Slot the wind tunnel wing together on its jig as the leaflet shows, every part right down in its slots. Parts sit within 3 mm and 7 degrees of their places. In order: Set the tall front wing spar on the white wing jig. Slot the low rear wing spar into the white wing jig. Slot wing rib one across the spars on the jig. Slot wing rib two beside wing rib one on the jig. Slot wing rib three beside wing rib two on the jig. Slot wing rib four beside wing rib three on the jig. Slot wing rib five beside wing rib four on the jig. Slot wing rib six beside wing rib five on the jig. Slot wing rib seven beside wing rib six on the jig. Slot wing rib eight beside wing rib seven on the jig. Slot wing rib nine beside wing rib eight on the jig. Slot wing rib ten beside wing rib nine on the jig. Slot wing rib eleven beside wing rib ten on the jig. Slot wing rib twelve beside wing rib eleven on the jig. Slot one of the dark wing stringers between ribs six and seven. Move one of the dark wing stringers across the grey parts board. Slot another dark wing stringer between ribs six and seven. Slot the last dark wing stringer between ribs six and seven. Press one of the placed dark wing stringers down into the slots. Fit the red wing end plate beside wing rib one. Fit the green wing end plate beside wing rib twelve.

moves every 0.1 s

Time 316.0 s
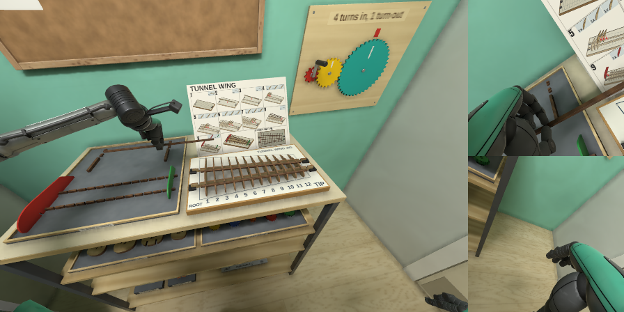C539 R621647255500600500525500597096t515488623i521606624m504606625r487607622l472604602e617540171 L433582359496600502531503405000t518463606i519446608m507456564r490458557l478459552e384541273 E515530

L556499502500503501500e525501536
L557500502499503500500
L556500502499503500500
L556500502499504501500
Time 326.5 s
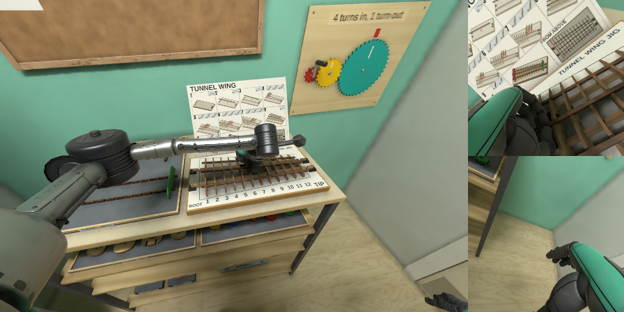C539 R621647255500600500525500597096t515488623i521606624m504606625r487607622l472604602e617540171 L511601350495600504523505403000t518464606i519447608m507455565r490459558l478459552e436551309 E515530

Li500499500
Lt500502500i500498500
Lt500502500i500497500
Lt500503501i500497500
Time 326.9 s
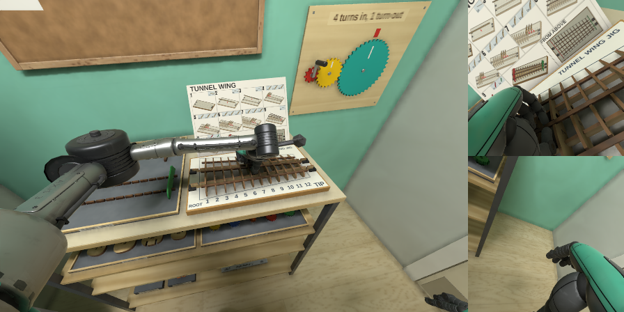C539 R621647255500600500525500597096t515488623i521606624m504606625r487607622l472604602e617540171 L511601350495600504523505403001t517466606i519445608m507455565r490460558l478459552e436551309 E515530

Lt500503500i499494500m500500502r500500502l500501502
Lt500501500m500501505r500500504
L500499500t500499500m500501507r500501504l500502505
hold
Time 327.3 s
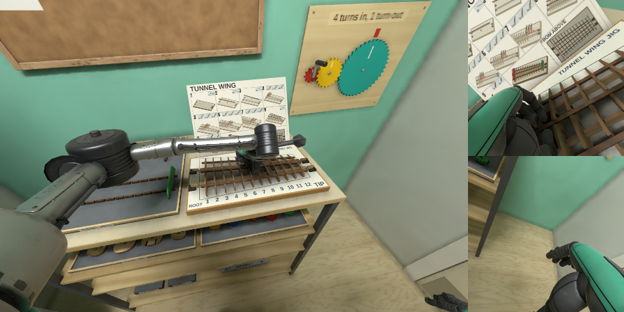C539 R621647255500600500525500597096t515488623i521606624m504606625r487607622l472604602e617540171 L511601350495600504523505403005t517468606i518439608m507456569r490460561l478460555e436551309 E515530

Lm499500504r500500502l501501504
Lm499500503r500500502
L500499500r500500502
L500497500r500500502l500500501
L500492500
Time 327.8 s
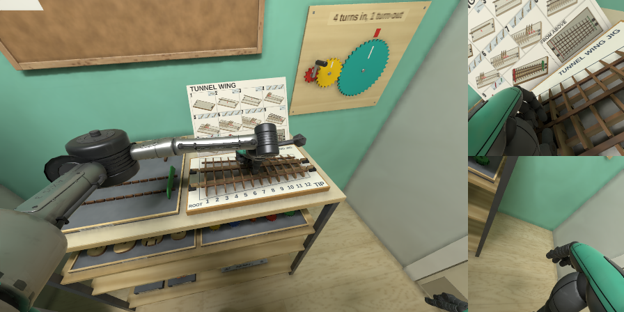C539 R621647255500600500525500597096t515488623i521606624m504606625r487607622l472604602e617540171 L511601350495600504523505403004t517467606i518439608m506457574r490460564l479461559e436551309 E515530

L500485500r500499502e500491501
L499477500e499488501
L499471499e499486501
L500472499
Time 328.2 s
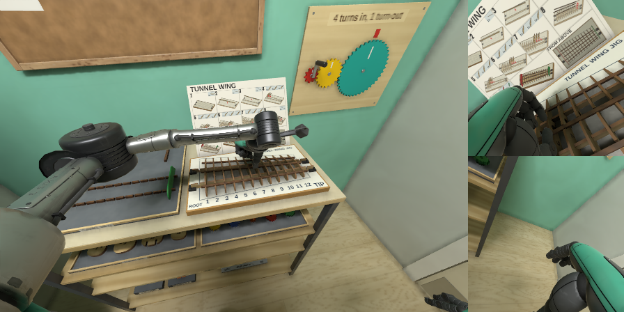C539 R621647255500600500525500597096t515488623i521606624m504606625r487607622l472604602e617540171 L511592350495600504523505403004t517467606i518439608m506457574r490460566l478461559e435547309 E515530

L500477500
L500485501
L500493500
hold
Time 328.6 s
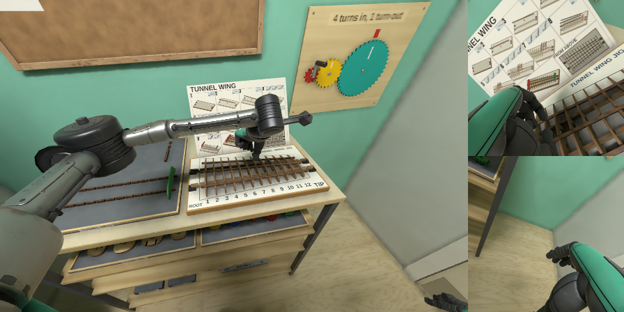C539 R621647255500600500525500597096t515488623i521606624m504606625r487607622l472604602e617540171 L511586350495600504523505403004t517467606i518439608m506457574r490460566l478461559e436545309 E515530

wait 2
Lt500501501i499499501
Lt501507508i498491510
Lt500524517i496474517
Lt500537516i497464514
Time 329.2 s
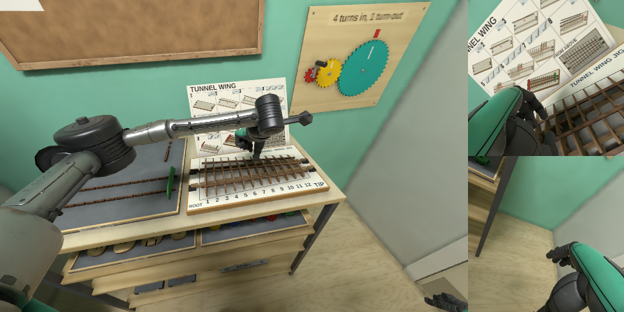C539 R621647255500600500525500597096t515488623i521606624m504606625r487607622l472604602e617540171 L511586350495600504523505403018t518475615i516428619m506457574r490460566l478461559e436545309 E515530

Lt498536508i500469505
Lt498524501i501482499
Lt498511498i501492498
hold
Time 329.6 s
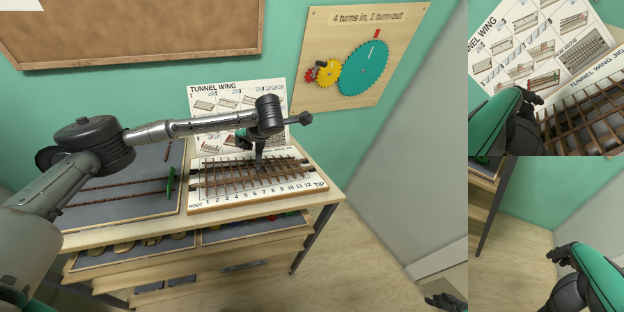C539 R621647255500600500525500597096t515488623i521606624m504606625r487607622l472604602e617540171 L511586350495600504523505403071t516512623i515396624m506456574r490460566l478461559e436545309 E515530

hold
hold
hold
hold
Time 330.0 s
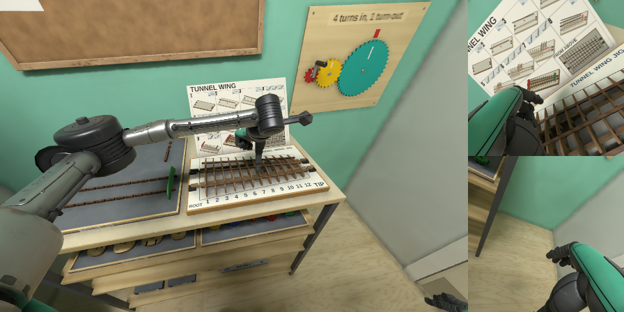C539 R621647255500600500525500597096t515488623i521606624m504606625r487607622l472604602e617540171 L511586350495600504523505403072t515512623i515395624m506456574r490460566l478461559e436545309 E515530

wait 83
L498500500500499500500t500498501i500503501
L487500498500497500500t500488502i500511502
L474500496500493500500t500482502i500517502
L461499493501489500500t500485501i500514501
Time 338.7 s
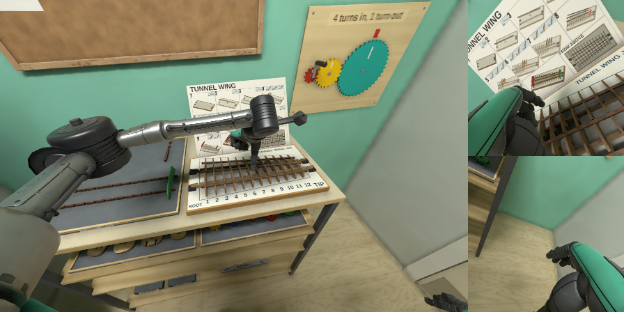C539 R621648255499600500525500597096t515488623i521606624m504606625r487607622l472604602e617540171 L506586349494600504527505404056t515502625i515405626m506456574r490460566l478461559e432545309 E515530

L452500491501487501500t500490500i500510500e466499491
L447500490500486501500t500490500i500510500e462498488
L445500490500485500500t500487500i500510500e461497485
L444500490500484500500i500510500e461492483
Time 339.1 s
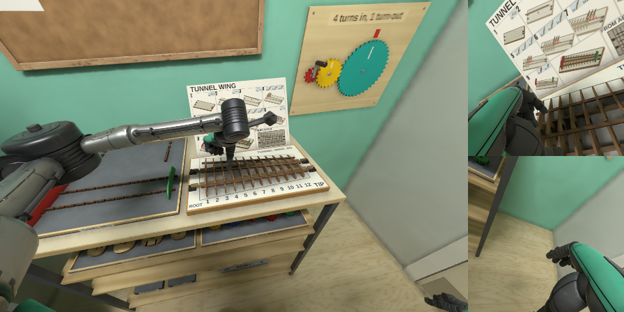C539 R621647255500600500525500597096t515488623i521606624m504606625r487607622l472604602e617540171 L486586345494600504545507411035t515488625i515419626m506456574r490460566l478461559e417545304 E515530

L443500490500484501500t500491500i500511500e462491480
L443499490500485501500t500492500i500513500e463495477
L443499490500485501500t500491500i500514500e464498474
L443501490500484501500t500489499i500507499e465499472
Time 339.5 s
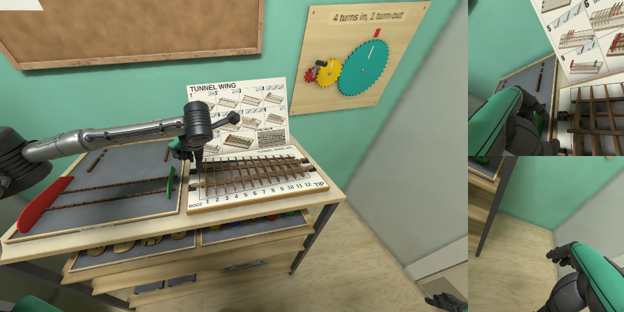C539 R621647255500600500525500597096t515488623i521606624m504606625r487607622l472604602e617540171 L462586341492600503563507423017t515477625i515433626m506457574r490460566l478461559e401542294 E515530

L444500491500484501500t500495499i500503499
L444500490500484501500t500495498i501507498m500500499r500500499
L444500490500485501500t499500500i500502500m501500500r500501500
L444500490500485501500t500498501i500502501r500501500
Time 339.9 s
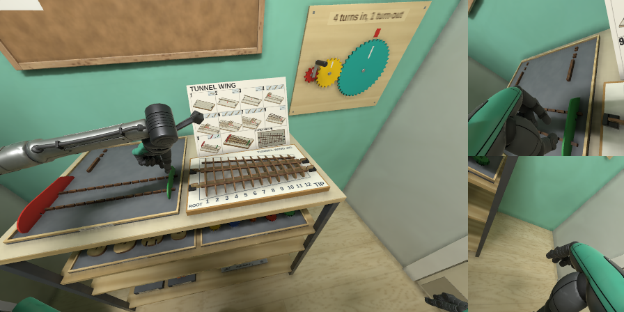C539 R621647255500600500525500597096t515488623i521606624m504606625r487607622l472604602e617540171 L439586336491600502579508439007t515470623i516440625m506456573r490460566l478461559e388542280 E515530

L444499490501485501500m500500501r500500501
L444500490501484501500t500499500i499500500
L444500490501484501500t500495498i500505498m500500499r500499499
L444500491500485500500t500498500i500500499m499500500r500500499
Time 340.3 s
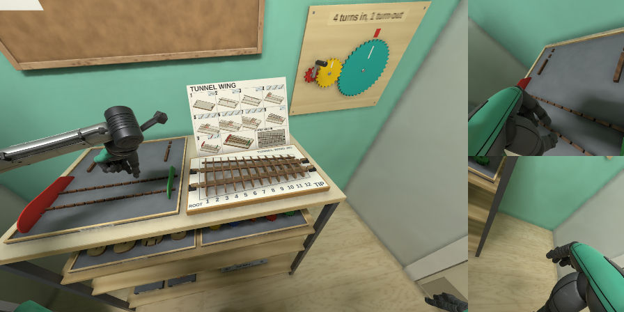C539 R621647255500600500525500597096t515488623i521606624m504606625r487607622l472604602e617540171 L416586332490599501590510458005t515468624i516440625m506456574r490460566l478461559e380541265 E515530

L444500491500485500500i500499500m500500501
L444500490500485501500m500500501
L444499490501485501500
L444499490501485501500
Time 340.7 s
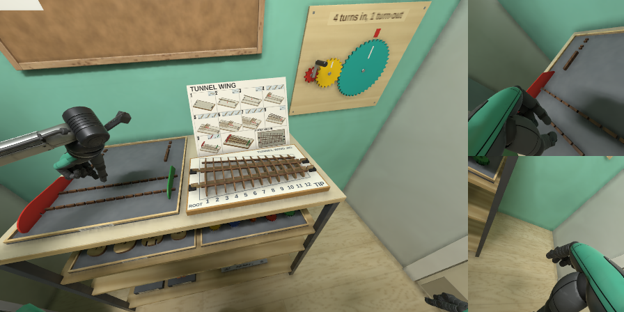C539 R621647255500600500525500597096t515488623i521606624m504606625r487607622l472604602e617540171 L396586328490599500597510476004t515467625i516440625m506456575r490460566l478461559e376539251 E515530

L444500490501484501500e496500477
L444500490501484501500
L444500490501485501500
L444500490501485501500
